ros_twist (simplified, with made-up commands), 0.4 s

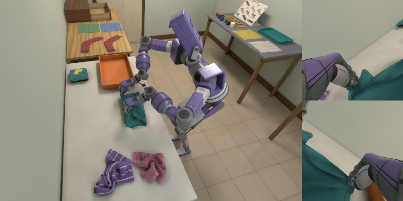R 589 -117 51, 38 0 -93, 93 0 38, 0, tips 14 40 124, 22 51 126, 4 50 125, -12 47 122. L 597 102 93, 37 -1 -93, -93 2 -37, 0, tips 14 -41 125, 23 -51 126, 4 -49 125, -12 -48 122. Base. Camera 714 931 1034, -23 -66 -71, -96 28 5

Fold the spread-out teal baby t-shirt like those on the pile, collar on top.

right_twist: {linear: {x: -0.031, y: -0.001, z: -0.008}, angular: {x: 0.00, y: -0.30, z: 0.00}}
right_gripper: {position: 0.000}
right_thumb: {thumb_x: 0.000, thumb_y: 0.000, thumb_z: 0.000}
right_index: {index_x: 0.000, index_y: 0.000, index_z: 0.000}
right_middle: {middle_x: 0.000, middle_y: 0.000, middle_z: 0.000}
right_ring: {ring_x: 0.000, ring_y: 0.000, ring_z: 0.000}
left_twist: {linear: {x: -0.083, y: -0.001, z: -0.026}, angular: {x: 0.01, y: -0.30, z: 0.17}}
left_gripper: {position: 0.000}
left_thumb: {thumb_x: 0.000, thumb_y: 0.000, thumb_z: 0.000}
left_index: {index_x: 0.000, index_y: 0.000, index_z: 0.000}
left_middle: {middle_x: 0.000, middle_y: 0.000, middle_z: 0.000}
left_ring: {ring_x: 0.000, ring_y: 0.000, ring_z: 0.000}
cmd_vel: {linear: {x: 0.000, y: 0.000}, angular: {z: 0.000}}
